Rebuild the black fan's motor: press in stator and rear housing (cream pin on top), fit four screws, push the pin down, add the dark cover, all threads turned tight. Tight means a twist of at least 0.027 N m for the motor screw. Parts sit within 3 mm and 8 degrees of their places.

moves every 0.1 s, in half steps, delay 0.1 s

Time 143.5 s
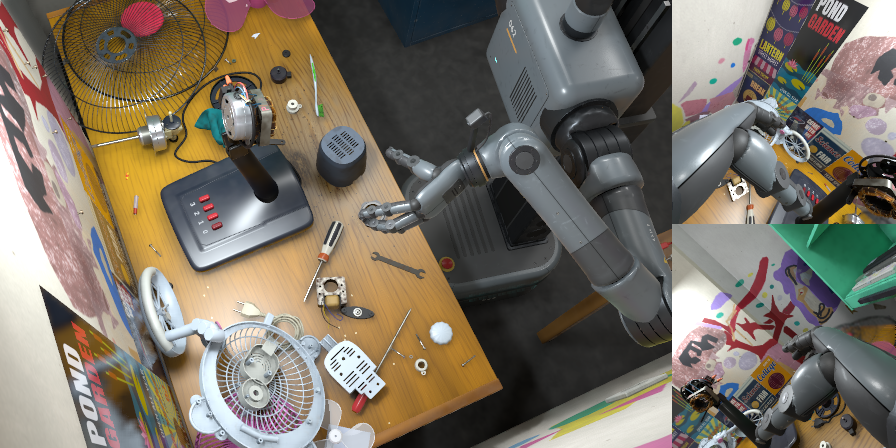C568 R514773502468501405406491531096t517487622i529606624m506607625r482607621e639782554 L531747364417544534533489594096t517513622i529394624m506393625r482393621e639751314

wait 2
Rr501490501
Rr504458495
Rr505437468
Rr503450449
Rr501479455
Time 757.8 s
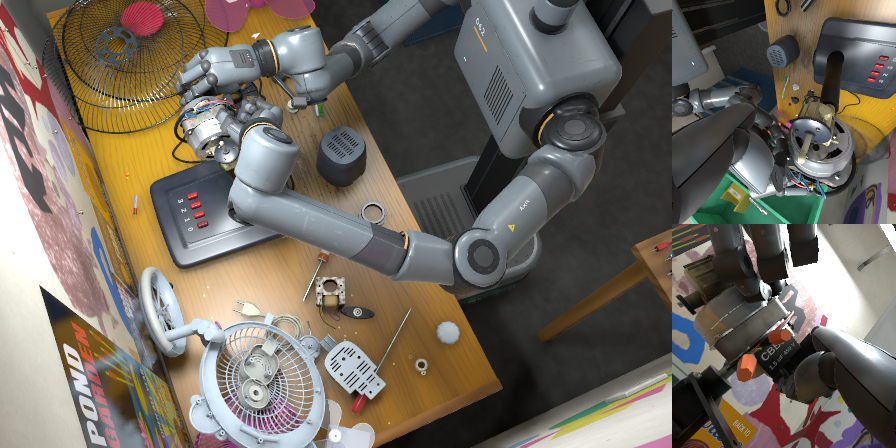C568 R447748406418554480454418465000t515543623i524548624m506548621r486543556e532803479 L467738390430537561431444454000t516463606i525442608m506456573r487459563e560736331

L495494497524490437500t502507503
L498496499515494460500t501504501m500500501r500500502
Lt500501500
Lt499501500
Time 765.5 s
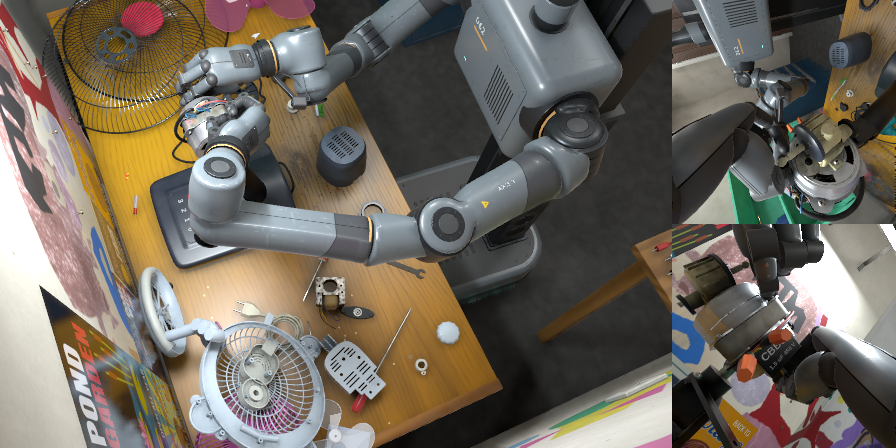C568 R447748406418554480454418465000t515543623i524548624m506547621r486543556e532803479 L466738390446544571417481448000t517465607i524447609m506456572r487460564e551737341

L504502505479500539500t503482491i499516487m500500497r500500497
L504504505478502543500m500500497r500500497
L504504505478502543500m500500497r500500497
L504506505478500543500i499516488m500500497r500500497
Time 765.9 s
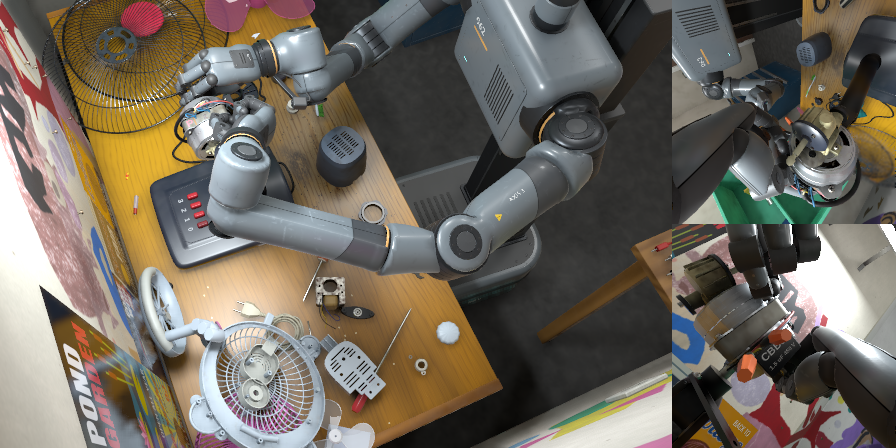C568 R447748406418554480454418465000t515543623i524548624m506547621r486543556e532803479 L467738390434536566427450454000t517465607i524447609m506456568r487459561e558736333

L502504504482500534500
L501504503491502515500m500500497r500499498
L499502502498502503500
hold
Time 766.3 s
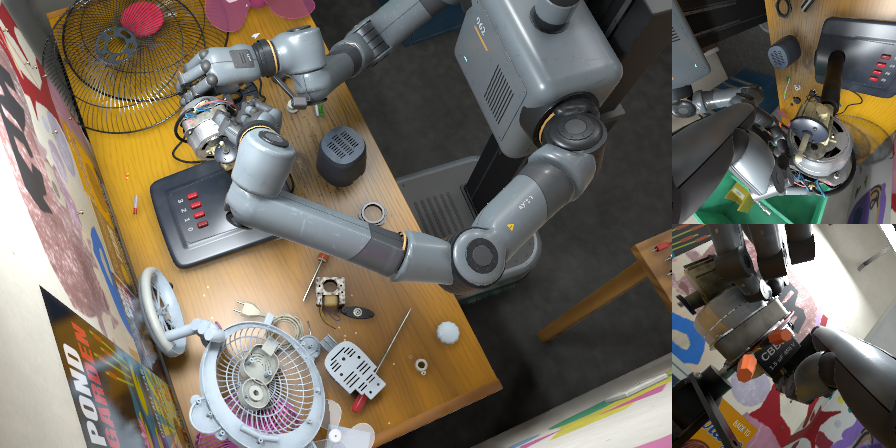C568 R447748406418554480454418465000t515543623i524548624m506547621r486543556e532803479 L467738390429530563436436458000t517465607i524448609m506456565r487459558e561737329

Li499515489m500499498r500499499
Lt502490496i500508495m500499499
L499502502499500502500t500501500i500501500m500500501r500501500
L499502502505498489500i500499500r500501501
L498498499512492465500t500502500i500498500
L498496499518488448500t500502500i500496500
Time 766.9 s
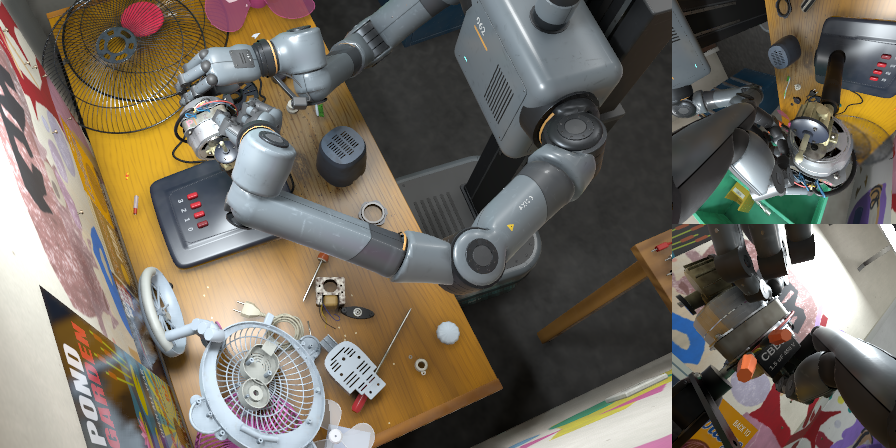C568 R447748406418554480454418465000t515543623i524548624m506547621r486543556e532803479 L467738390430533563432441456000t517466607i524448608m506456565r487459558e560736331

L498494499518488443500t500503500i500496500
L498494499514492457500t500506500i500493500m500501504r500501503
L500494500506496478500t500504500m500500506r500501506
Lt501500500m500500506
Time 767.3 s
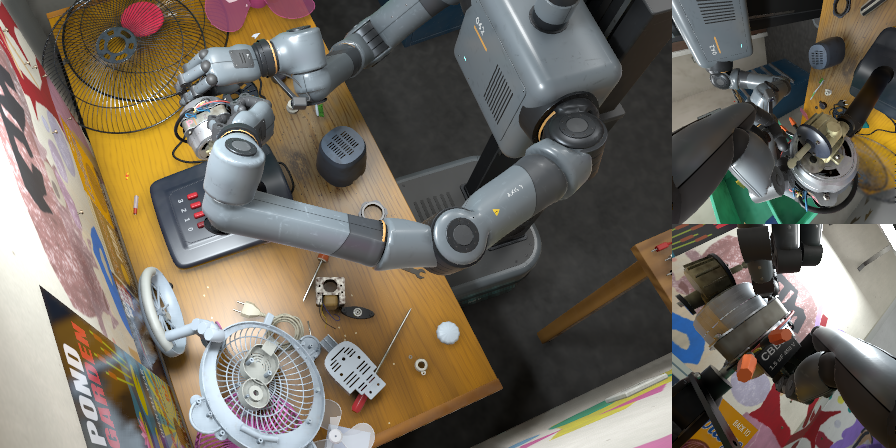C568 R447748406418554480454418465000t515543623i524548624m506547621r486543556e532803479 L467738390440549563421472446005t517470607i525442608m506457567r487460560e554734338

L504498500500500500500t500498500m500500505r500500505
L502500501m500500504
L500500500507504497500t500495500i500504500r500500502
L497500501518508490500r500500501
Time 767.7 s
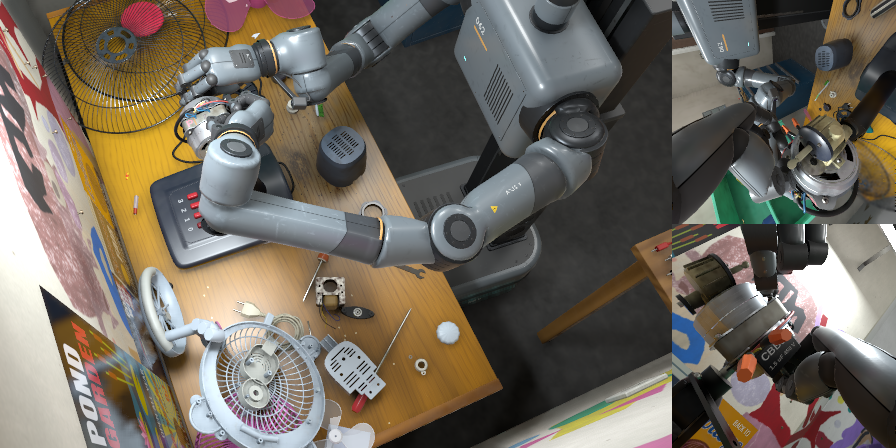C568 R447748406418554480454418465000t515543623i524548624m506547621r486543556e532803479 L467738390441550563420473446004t517469607i525440608m506457574r487460566e553735338

L497500501521510489500t500496500i499504500
L497500501514506497500t500497500i500504500
L501500503504504500500t500503500i500504500
L502500504502502501500i500504500
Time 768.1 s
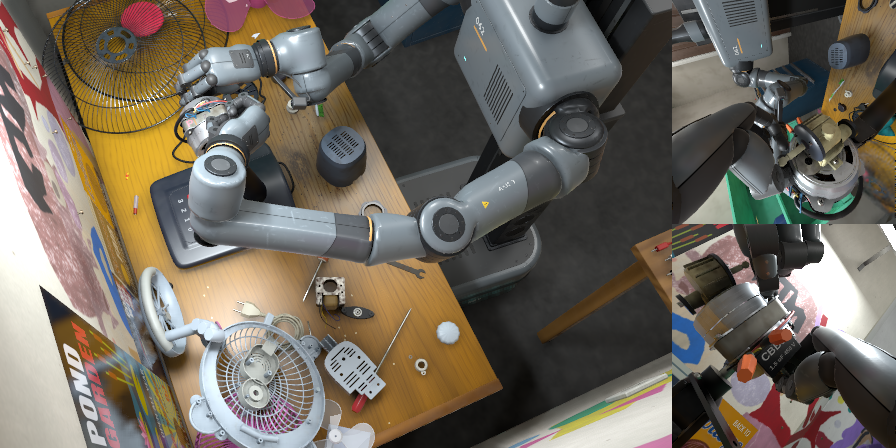C568 R447748406418554480454418465000t515543623i524548624m506547621r486543556e532803479 L466738390447545572416484448000t517464607i525445609m506456574r487460566e551737342

Lt501500500i500501500
Lt501493498i500505497m500500498r500500499
L500500500495500509500t502486495i499510493m500500497r500500497
L503502502486500527500t503482491i499515489m500500497
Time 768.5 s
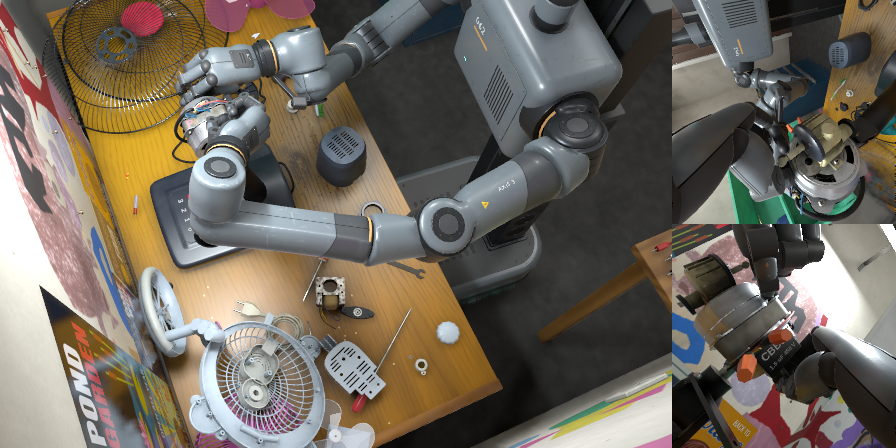C568 R447748406418554480454418465000t515543623i524548624m506547621r486543556e532803479 L467738390447545572416483448000t517465607i524447609m506456573r487460566e551737341

L505502503481500540500m500500497r500500497
Rt505527487 L504504505478500543500t503482491i499516488m500500497r500500497
L504504505478500543500m500500497r500500497
L504504505477502542500m500500497r500500497
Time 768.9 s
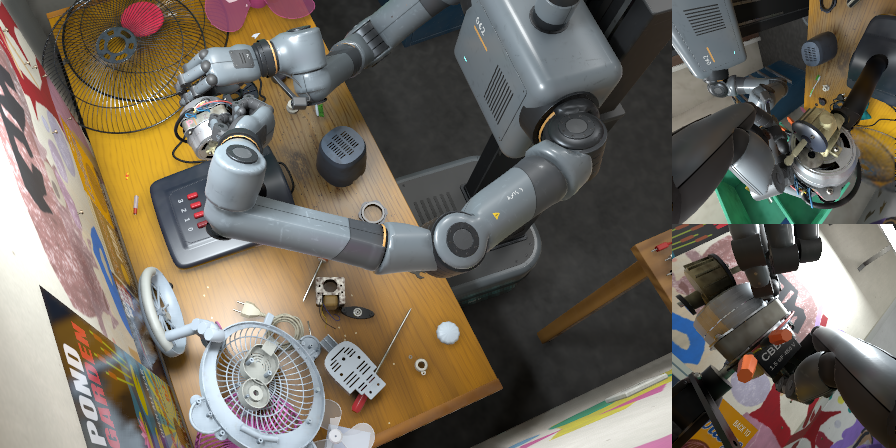C568 R447748406418554480454418465000t515543623i524548624m506547621r486543556e532803479 L467738390435537566425454452000t518464607i524447609m506456569r487460562e558737332

L502504504482502534500
Lm500500497r500499497
L501502503498500503500
hold
